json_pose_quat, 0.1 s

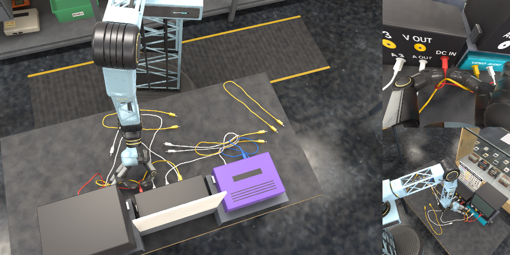R 779 0 58, 81 12 -58, 25 -96 15, 7, tips 0 -16 158, 30 125 157, 0 14 160, -30 124 157. Base. Camera 1095 138 1374, -41 5 -91, 0 100 6
{"arm": {"position": [0.779, 0.000, 0.058], "rotation": [0.009, 0.876, 0.149, 0.458], "gripper": 0.007, "thumb": [0.000, -0.016, 0.158], "index": [0.030, 0.125, 0.157], "middle": [0.000, 0.014, 0.160], "ring": [-0.030, 0.124, 0.157]}, "base": [0.000, 0.000, 0.000]}

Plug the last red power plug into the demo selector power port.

{"arm": {"position": [0.781, 0.002, 0.059], "rotation": [0.012, 0.880, 0.152, 0.450], "gripper": 0.000, "thumb": [0.000, -0.013, 0.158], "index": [0.030, 0.126, 0.156], "middle": [0.000, 0.009, 0.160]}}
